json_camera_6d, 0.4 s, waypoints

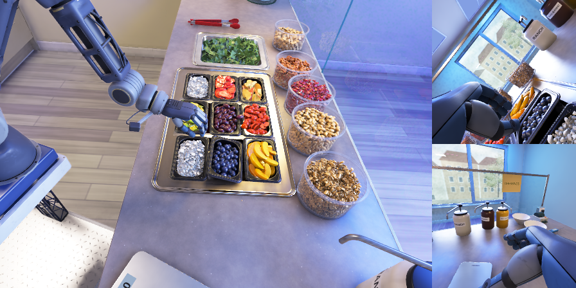R -265 174 241, 54 12 83, 68 52 -52, 81, tips 13 -10 103, 18 89 104, 3 90 105, -11 90 102. L -53 -31 720, 44 65 63, -88 17 44, 17, tips 12 -25 104, 17 -54 105, 3 -54 105, -11 -54 103. Camera 627, 6 -66 -75
{"right": {"position": [-0.265, 0.174, 0.241], "rotation": [0.492, -0.848, -0.198, 0.682, 0.517, -0.518], "gripper": 0.081, "thumb": [0.013, -0.010, 0.103], "index": [0.018, 0.089, 0.104], "middle": [0.003, 0.090, 0.105], "ring": [-0.011, 0.090, 0.102]}, "left": {"position": [-0.053, -0.031, 0.720], "rotation": [-0.177, 0.743, -0.645, -0.882, 0.172, 0.439], "gripper": 0.017, "thumb": [0.012, -0.025, 0.104], "index": [0.017, -0.054, 0.105], "middle": [0.003, -0.054, 0.105], "ring": [-0.011, -0.054, 0.103]}}

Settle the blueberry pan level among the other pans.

{"right": {"position": [-0.265, 0.174, 0.241], "rotation": [0.492, -0.848, -0.198, 0.682, 0.516, -0.519], "gripper": 0.081, "thumb": [0.013, -0.010, 0.103], "index": [0.018, 0.089, 0.104], "middle": [0.003, 0.090, 0.105], "ring": [-0.011, 0.090, 0.102]}, "left": {"position": [-0.028, -0.003, 0.753], "rotation": [-0.171, 0.695, -0.698, -0.938, 0.101, 0.331], "gripper": 0.016, "thumb": [0.012, -0.025, 0.104], "index": [0.017, -0.054, 0.105], "middle": [0.003, -0.054, 0.105], "ring": [-0.011, -0.054, 0.102]}}
